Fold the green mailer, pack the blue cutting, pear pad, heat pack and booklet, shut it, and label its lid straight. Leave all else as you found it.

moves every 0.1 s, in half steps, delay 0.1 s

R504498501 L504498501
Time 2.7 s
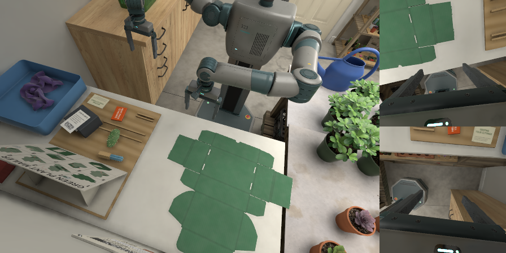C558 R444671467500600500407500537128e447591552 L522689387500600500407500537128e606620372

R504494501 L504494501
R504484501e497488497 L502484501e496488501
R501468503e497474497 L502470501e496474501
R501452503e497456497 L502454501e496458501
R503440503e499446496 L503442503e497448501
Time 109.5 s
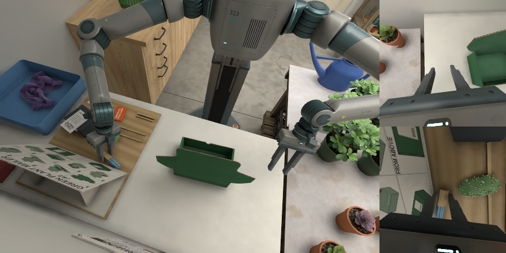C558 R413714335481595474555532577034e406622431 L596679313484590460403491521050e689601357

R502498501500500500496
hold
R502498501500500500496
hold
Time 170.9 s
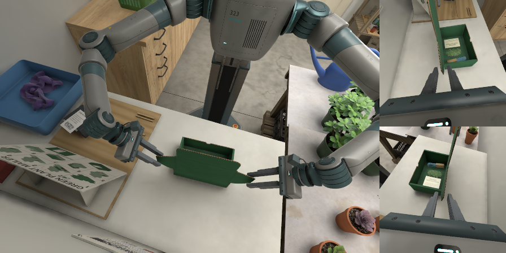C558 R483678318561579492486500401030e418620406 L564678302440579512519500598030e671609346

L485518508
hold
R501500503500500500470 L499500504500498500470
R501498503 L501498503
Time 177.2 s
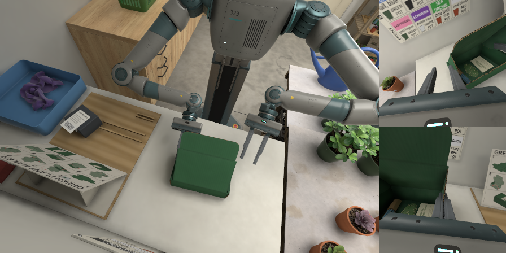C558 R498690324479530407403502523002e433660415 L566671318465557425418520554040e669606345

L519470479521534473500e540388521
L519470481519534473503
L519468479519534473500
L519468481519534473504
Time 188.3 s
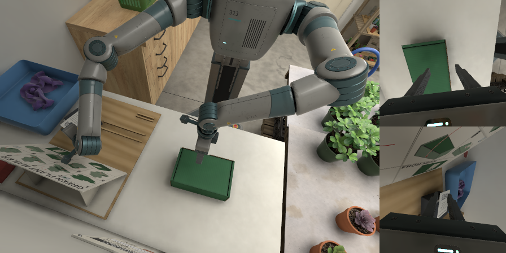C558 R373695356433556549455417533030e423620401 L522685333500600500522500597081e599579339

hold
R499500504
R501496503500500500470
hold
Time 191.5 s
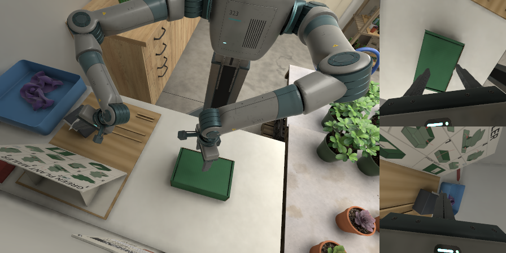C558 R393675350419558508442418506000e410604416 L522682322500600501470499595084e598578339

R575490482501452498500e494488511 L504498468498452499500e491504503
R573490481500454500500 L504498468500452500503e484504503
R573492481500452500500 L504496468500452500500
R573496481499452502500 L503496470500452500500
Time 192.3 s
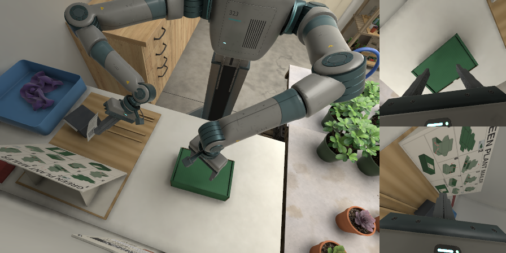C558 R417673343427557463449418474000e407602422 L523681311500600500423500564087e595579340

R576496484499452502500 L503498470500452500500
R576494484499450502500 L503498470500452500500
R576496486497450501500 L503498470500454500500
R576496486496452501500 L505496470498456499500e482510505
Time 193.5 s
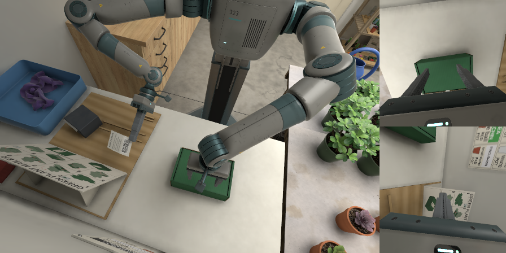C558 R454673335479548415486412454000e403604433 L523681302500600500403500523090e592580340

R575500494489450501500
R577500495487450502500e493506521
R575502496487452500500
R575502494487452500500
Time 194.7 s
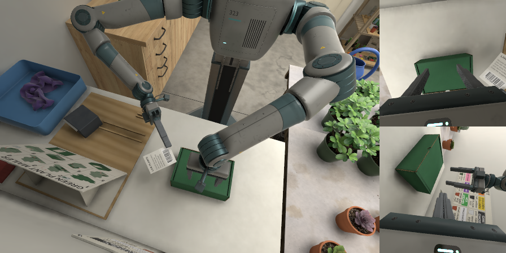C558 R491675332553526419512404477000e403617438 L523681302500600500403500523090e592580340

R539506502493476496500e511548499
R535504501493478496500e512528483
R542506499491476495500e515502452
R554506500492468493500 L504498501
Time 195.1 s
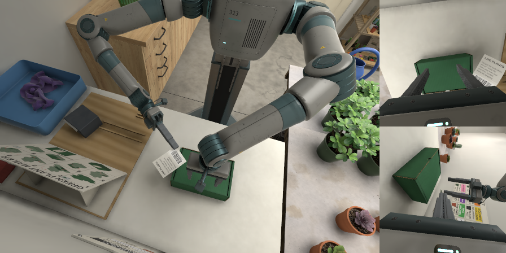C558 R497677331565521427512402482000e405623437 L523681302500600500403500523090e592580340

R565510502490462493500
R572514504490456491500
R573520506490454491500
R573524506493452489500
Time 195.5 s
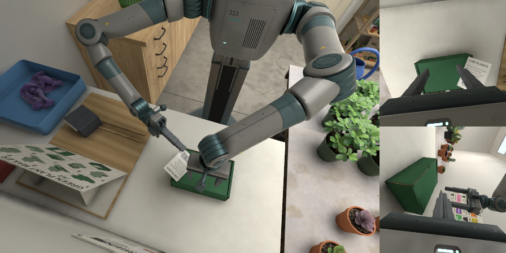C558 R507679331580514441510401491000e410618420 L523681302500600500403500523090e592580340

R565524506494458492500
R545516504497472495500
hold
hold
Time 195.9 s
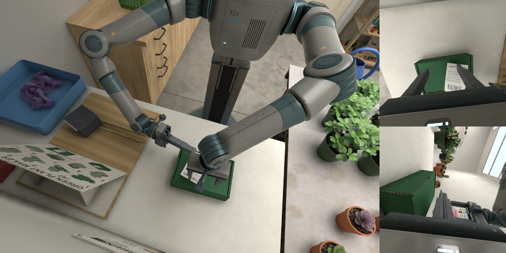C558 R517683331591508460507400496000e418618407 L523681302500600500403500523090e592580340

hold
hold
hold
R504498501
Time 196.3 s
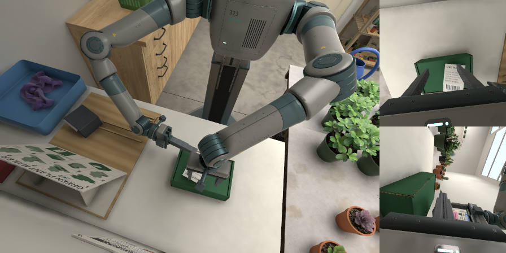C558 R517683331591508460507400496000e418618407 L523681302500600500403500523090e592580340

R504498501
R504498501
R502500501 L504498501
hold
hold
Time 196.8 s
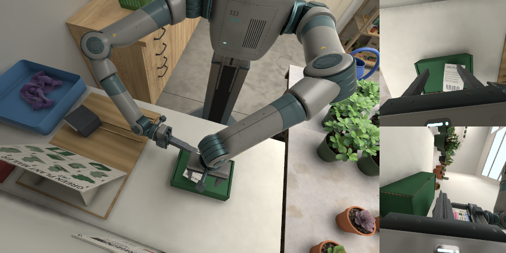C558 R517683331591508460507400496000e418618406 L523681302500600500403500523090e592580340

hold
R527508502497484495500
R546518502496472492500 L501498503
R546518502496472492500
hold
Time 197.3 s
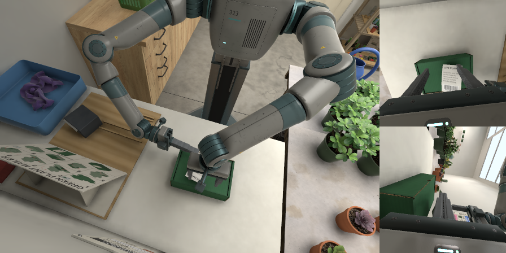C558 R521685331595505469504400498000e424621399 L523681302500600500403500523090e592580340

hold
hold
hold
L503498503
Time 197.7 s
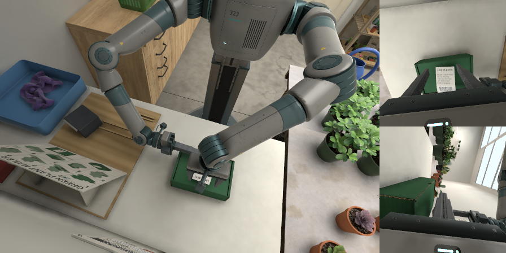C558 R523686331596503473503400499000e426621398 L523681302500600500403500523090e592580340

hold
hold
R503500499
hold
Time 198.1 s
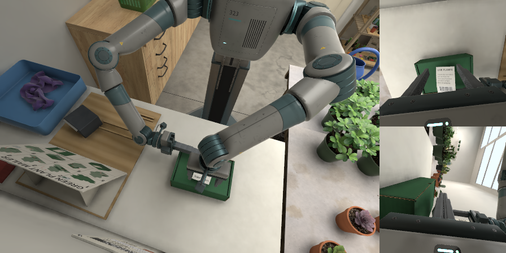C558 R523686331596503473503400499000e426621397 L523681302500600500403500523090e592580340

hold
hold
R500516500500492500500
R497532501500484500500
R497542501500484500500
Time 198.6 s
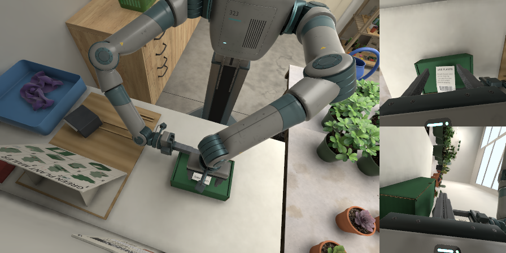C558 R523688330597503475503400499000e428623395 L523681302500600500403500523090e592580340

R499536502
R501522503
hold
hold
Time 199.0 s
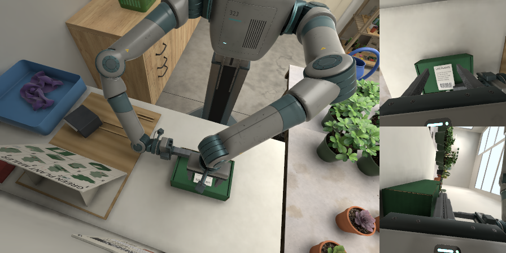C558 R522693330598503481503400499000e431626393 L523681302500600500403500523090e592580340

hold
hold
hold
hold
R501498503
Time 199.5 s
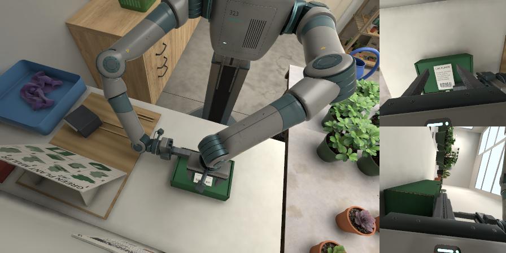C558 R522694330598503481503400499000e431626393 L523681302500600500403500523090e592580340

R501498504
hold
hold
hold
R503476503500504500500
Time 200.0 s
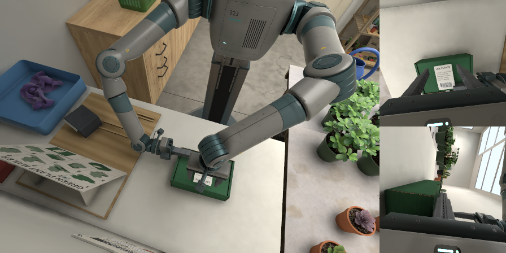C558 R522694331598503481503400499000e431626393 L523681302500600500403500523090e592580340

R505460506500508500500
R505470506499508502500
R502496507499508502500
R503518505
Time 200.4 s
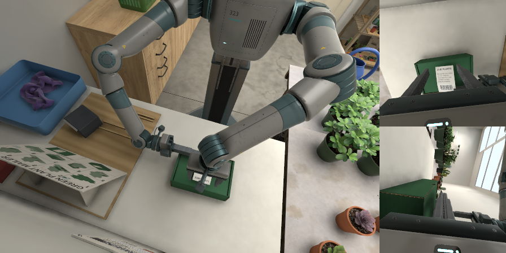C558 R523690331597504477504400499000e428623396 L523681302500600500403500523090e592580340

R503526503500506500500
R504520501
hold
hold
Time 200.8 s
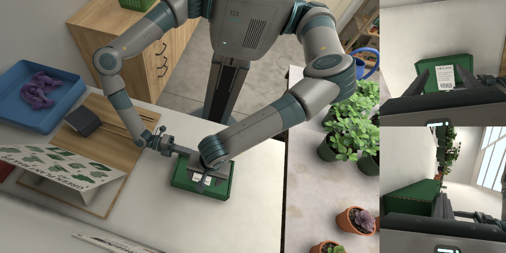C558 R523694332597504474503400499000e428626396 L523681302500600500403500523090e592580340

hold
L506526514500502500469e508532494
L508554528500502500460e511546491
L510574535500502500460
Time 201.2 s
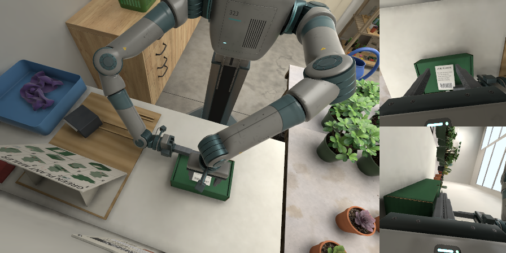C558 R523694332597504474504400499000e428626396 L523685303501600500403501524052e593583339

L507574530499502502488
L506562521
R501496503500500500514 L505548512
R501492503 L503528505
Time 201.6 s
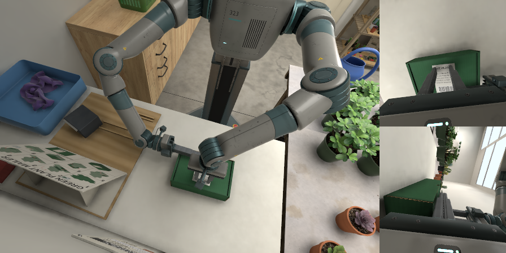C558 R523693331597503474503400499010e428626396 L524696307500600500403500525040e594590338

R501492503
R501490503
R501486503
R501488503
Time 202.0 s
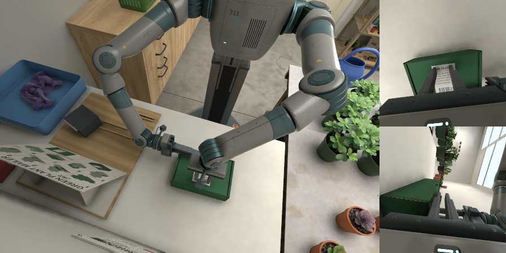C558 R523692331597504474504400499014e428625396 L524697307500600500403500525040e594590338

R497492503
R474496509
R447498515
R426498521
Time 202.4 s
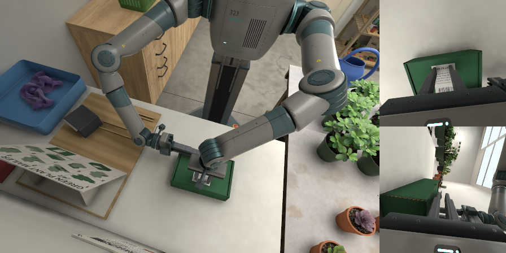C558 R519691333596504474504400499014e426623398 L524697307500600500403500525040e594591338

R417494522500500500512 L502502501
R413482523 L503488505
R411466524500500500520 L506472514
R408456525 L513470540e513464500
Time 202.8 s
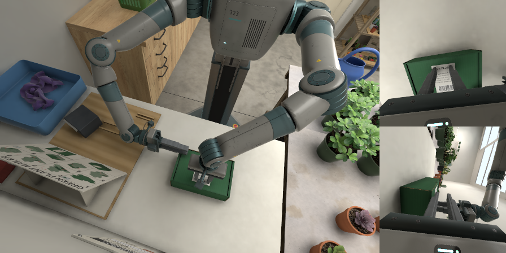C558 R504689336596504474504400499038e420620404 L524696308500600500403500525040e594589338

R407448527500498500512 L517480564
R409446530 L517508560
R412450525 L513530538
R440466517 L508532515e499532496
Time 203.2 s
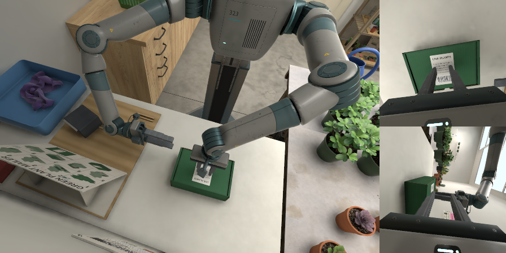C558 R488680341597504474504400499050e413612413 L526696316500600499403500525040e597585338

R470482507 L505516506e499528496
R492492504 L503488505e508514496
L507470513e514502496
L511468539e515482498
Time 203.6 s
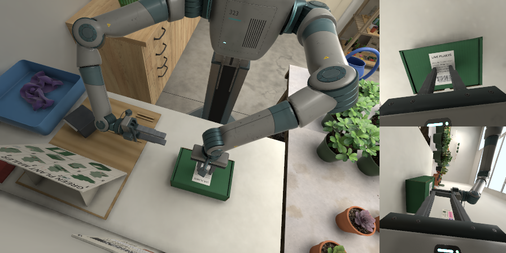C558 R484678342597504475504400498050e412610414 L527697317500600500403500525040e599587337

L517478564
L518510562
L513532540
L507534517
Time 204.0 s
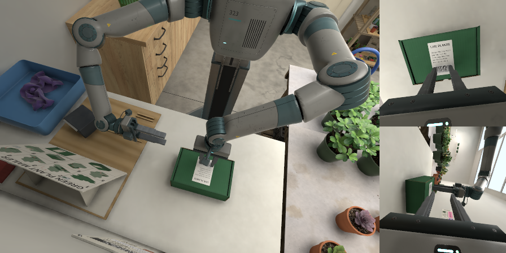C558 R484678342597504475504400499050e412610414 L529696326500600499403500525040e601584337

L503520505
hold
L501506503
hold
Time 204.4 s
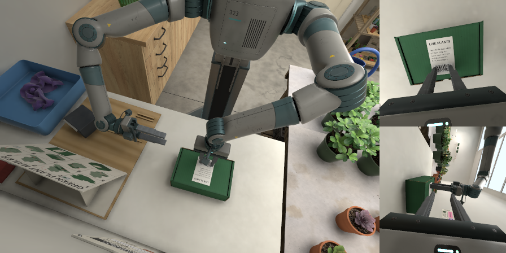C558 R484678342597504475504400499050e412610414 L529698326500600499403500525040e601585337

hold
L504464501502500501503
L509422499502500501521e515450505
L520386490500500500500e532432506
L536378486500500500519e544426508
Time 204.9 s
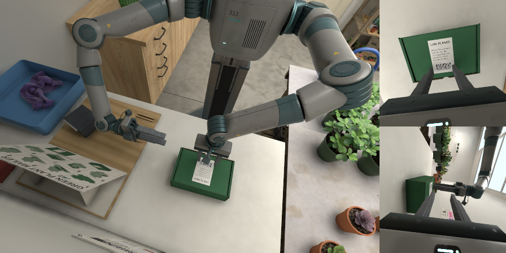C558 R484678341597504475503400498050e412610414 L530688326500600500403500525061e604578338

L548380480e556434507
L551388478
L539422483
hold
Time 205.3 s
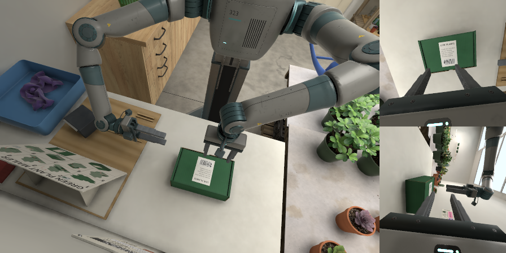C558 R484678342597504475504400499050e412610414 L537670322499600500403499525080e614567339

hold
L502496501
hold
hold
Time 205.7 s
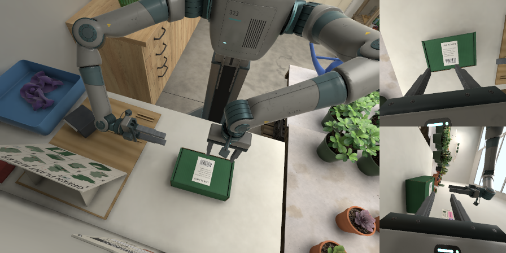C558 R484678342597504475503400499050e412610414 L538669322500600500403500525080e615566339

hold
hold
hold
hold
hold
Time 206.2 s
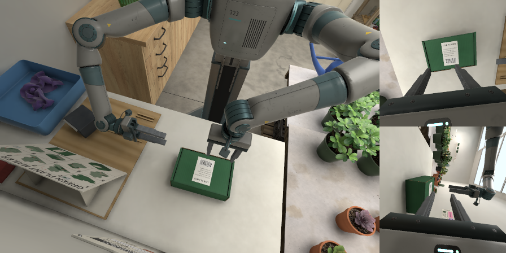C558 R484678342597504475504400499050e412610414 L538669322500600500403500525080e615566339

hold
hold
hold
hold
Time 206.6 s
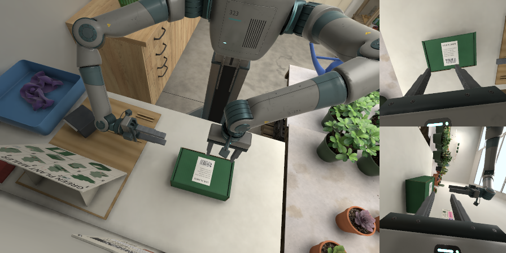C558 R484678342597504475504400499050e412610414 L538669322500600500403500525080e615566339

hold
hold
hold
hold
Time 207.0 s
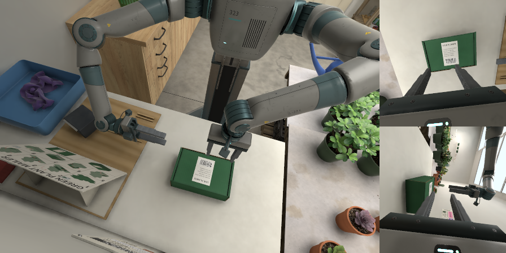C558 R484678342597504475504400499050e412610414 L538669322500600500403500525080e615566339

done
